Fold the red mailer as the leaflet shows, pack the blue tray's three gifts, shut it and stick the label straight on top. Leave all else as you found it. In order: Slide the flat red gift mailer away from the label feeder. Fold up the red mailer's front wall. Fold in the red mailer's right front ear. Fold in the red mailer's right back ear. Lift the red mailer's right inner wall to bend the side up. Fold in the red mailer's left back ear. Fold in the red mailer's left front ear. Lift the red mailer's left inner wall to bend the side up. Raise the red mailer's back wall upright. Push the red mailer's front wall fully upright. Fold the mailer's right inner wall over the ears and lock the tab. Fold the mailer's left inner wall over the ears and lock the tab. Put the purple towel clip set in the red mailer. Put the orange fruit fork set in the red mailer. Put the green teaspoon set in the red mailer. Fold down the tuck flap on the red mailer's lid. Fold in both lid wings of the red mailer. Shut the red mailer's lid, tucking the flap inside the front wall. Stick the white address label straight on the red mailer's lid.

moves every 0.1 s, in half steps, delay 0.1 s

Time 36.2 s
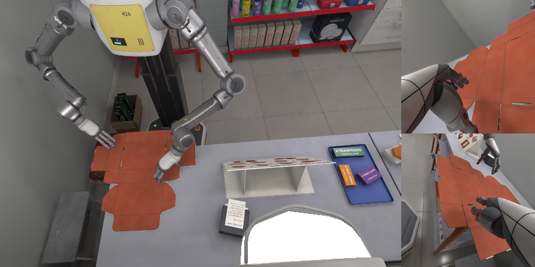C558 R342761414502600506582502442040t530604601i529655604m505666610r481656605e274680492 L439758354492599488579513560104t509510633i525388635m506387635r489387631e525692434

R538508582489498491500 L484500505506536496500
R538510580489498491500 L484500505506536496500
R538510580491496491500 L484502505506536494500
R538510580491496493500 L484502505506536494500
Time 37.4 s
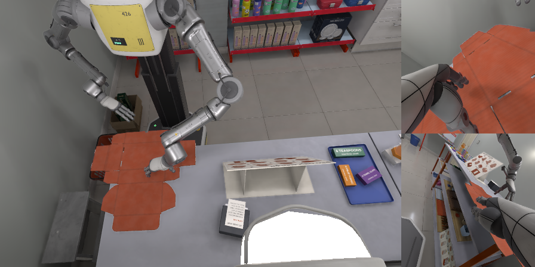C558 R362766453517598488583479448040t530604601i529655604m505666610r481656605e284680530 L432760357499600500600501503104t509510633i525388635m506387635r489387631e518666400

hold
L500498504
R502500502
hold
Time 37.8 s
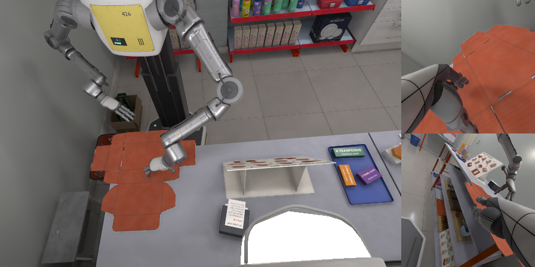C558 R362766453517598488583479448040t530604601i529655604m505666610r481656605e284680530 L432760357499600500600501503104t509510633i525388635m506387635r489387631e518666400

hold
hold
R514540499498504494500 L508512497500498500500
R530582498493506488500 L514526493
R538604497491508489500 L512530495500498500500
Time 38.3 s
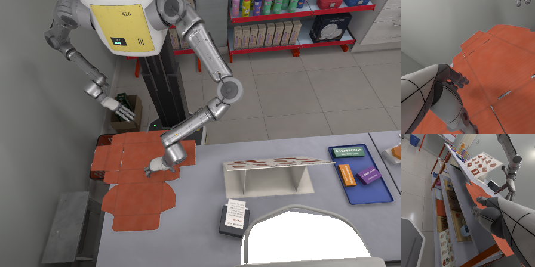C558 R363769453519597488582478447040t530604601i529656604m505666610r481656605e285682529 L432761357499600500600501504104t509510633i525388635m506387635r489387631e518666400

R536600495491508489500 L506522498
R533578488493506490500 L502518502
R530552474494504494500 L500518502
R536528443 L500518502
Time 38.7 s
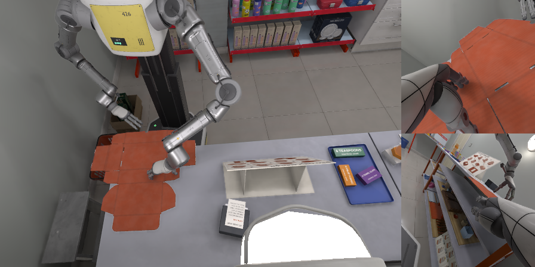C558 R371789451526595481577468445040t530604601i529656604m505666610r481656605e294694523 L434766356499600500600501504104t509510633i525388635m506387635r489387631e517669401

R539506423 L500514500
R533466433500500500500 L502514502
R523432460
R512412477
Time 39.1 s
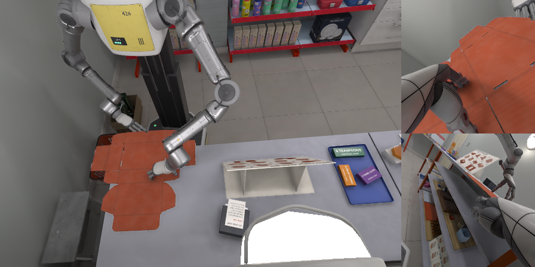C558 R378791438527594479576466444040t530604601i529656604m505666610r481656605e300701515 L433768356497600499600503504104t509511633i525388635m507388634r489387631e516670401

R505408484
R501408480 Lm499499502
R500410476e493490511
R502412468
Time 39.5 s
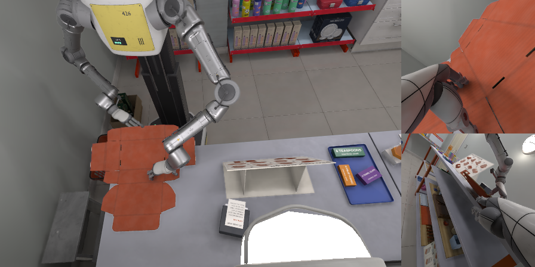C558 R380772433527594479576466444040t530604601i529655604m505666610r481656606e299699520 L433768356497600499600503504104t509511633i525388635m507388634r489387631e516670402

R501416460r500501498 Lm498498501
R502422444 L502512500510500497500t500499500m498498501
R503428432 L502512498518500499500
R502436422r500503497 L502510498522498498500
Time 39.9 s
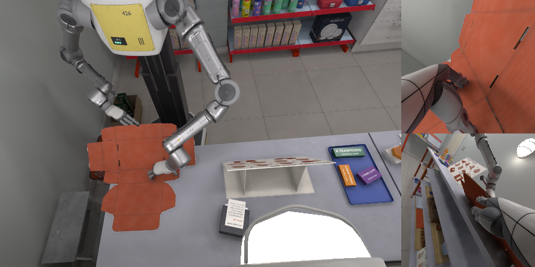C558 R380755425527594479576466444040t530604601i529655604m505666610r481655606e297699517 L434768356497600501600503504104t509510633i525388635m507388635r489387631e515670401

R502442416r499503498 L502510498524498500500
R504452410 L502510500524500500500t500498501m499498501
R503460408r498501499 L502510500522500500500
R503472404r498501498e503508406 L502508502522500500500m499497501
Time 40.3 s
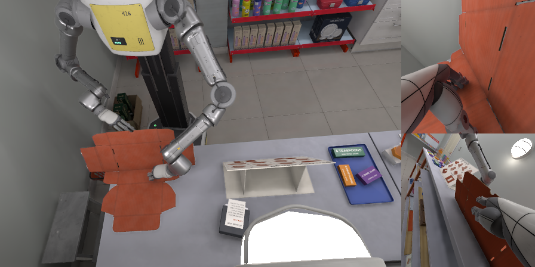C558 R380743407527594479576466445040t530604601i529655604m505666610r482657605e295701500 L433767355495599516600504506104t509511633i525388635m506388636r489387631e511672399

R503482402r497501499e507504405 L502508502522500500500
R503492406r497501498e510500409 L502508504524500502500
R502498418r497500500e508496421 L500508504524500502500
R500500450r497499501e509498451 L500508504522500502500m500498499
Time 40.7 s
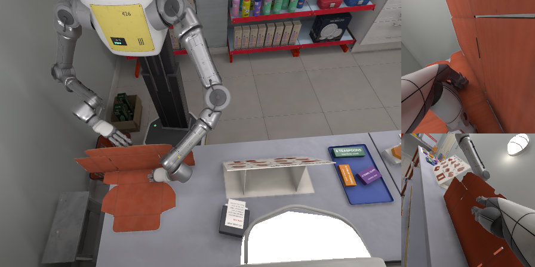C558 R381739387527594479576466445040t530604601i529656604m505666610r482658603e296702480 L434767355493595530600505506104t509510633i525388635m506387636r489387631e504673397

R501498490 L500508506518500503500
R499496542r498499500 L501508510506500502500m500500499
R498498584 L501510512492500499500t500497501m501502500
R497506604r499499501 L503510514484500497500
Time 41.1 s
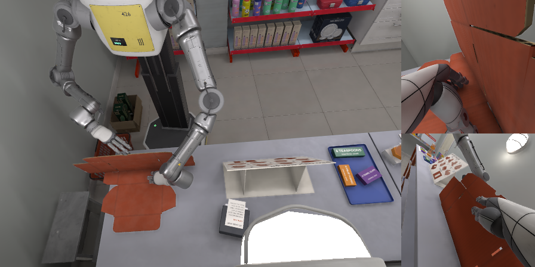C558 R381739383527594479576466445040t530604601i529656604m505666610r480657604e296702477 L433767354492591540600506507104t509511633i525388635m506385635r489387631e499675396

R499514604r499499501 L503510514482502497500
R499528600 L501510512482502497500r499501501e525492506
R499538596 L501510510482500497500t500497501r499501501
R498550592r500500501 L501510508482500495500
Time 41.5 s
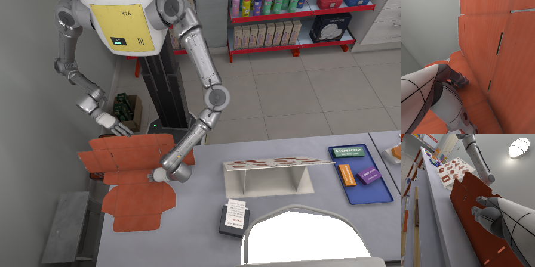C558 R381742405527594479576465445040t530604601i529656604m505666610r480656606e295702498 L433767355494596527600504506104t509511633i525388635m507386635r489386631e506673397

R498558588r501501500 L501510508482502495500m499502500
R498566582 L501510508482502495500r501500499
R497570574 L501504508482502495500
R498576556 L501472508482500497500m499503502
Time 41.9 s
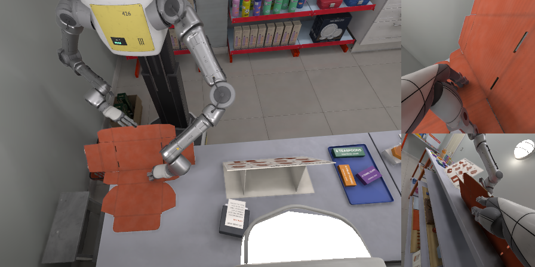C558 R380754423527594479576465444040t530604601i529655604m505666610r480656606e297699515 L433767355496599513600503505104t509510633i525388635m507386634r488387632e511670399

R499578540 L498438506484500497500m499503502
R494580530 L491424513488500499500t500501500
R488580529 L480436525490498499500m500499500
R477578522 L459454539492496501500t500502499
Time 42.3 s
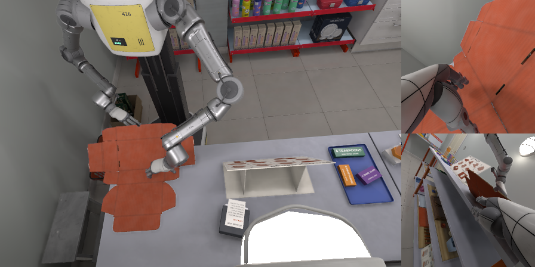C558 R379770433527594479576466444040t530604601i529655604m505666610r480656606e298698521 L433758356498600502600501505104t509508634i525388635m506388636r489387631e519663399

R469578514 L442468552492494501500
R465578511 L432478561494492500500
R467572508 L432482561494492500500t500501500
R478544506 L438502564494496500500
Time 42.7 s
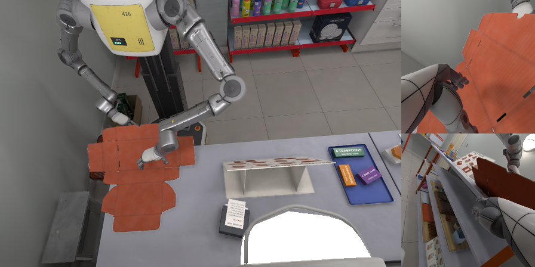C558 R374787436527594479576465444040t530604601i529655604m505666610r480656606e296698515 L422750366499600496600501509104t509510633i525388635m506388636r489387631e521667403

R492516503 L443522568494498502500
L451536566494500502500
L462540553494500500500
R500498502 L476542532
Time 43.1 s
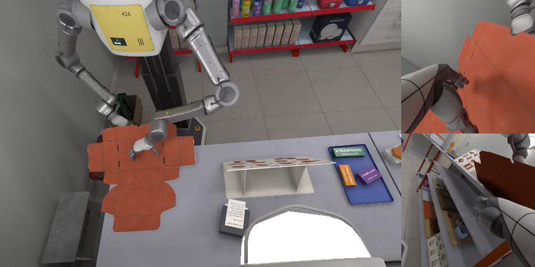C558 R371793436527594479576466444040t530604601i529656604m505666610r480656606e294699511 L410753379499600492599502512104t509510633i525388635m506388636r489387631e516682411

L491542513
L500540502
L502540502
L502538502
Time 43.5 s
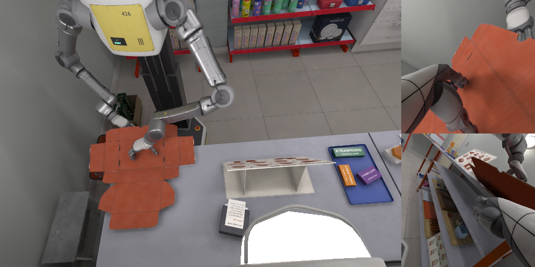C558 R371793437527594479576466444040t530604601i529655604m505666610r480656606e294698511 L407762382499600491599502512104t509510633i525388635m506388636r489387631e512689415

L500534502
L502522502
Lm500499500
hold
